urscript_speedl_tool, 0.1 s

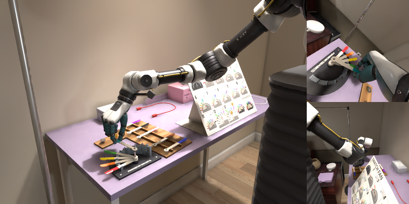R -137 435 805, -3 100 -3, -67 -4 -75, 2, tips 15 34 125, 16 58 126, 6 44 70, -10 41 62, -21 39 57. Base. Camera 508, 0 34 94, 100 1 0

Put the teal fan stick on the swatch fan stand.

speedl(in_tool([-0.009, -0.012, 0.014, 0.00, 0.00, 0.00]), a=5)
rq_move(254)
set_thumb([0.000, 0.000, 0.000])
set_index([0.000, 0.000, 0.000])
set_middle([0.000, 0.000, 0.000])
set_ring([0.000, 0.000, 0.000])
set_little([0.000, 0.000, 0.000])
set_base([0.000, 0.000, 0.00])
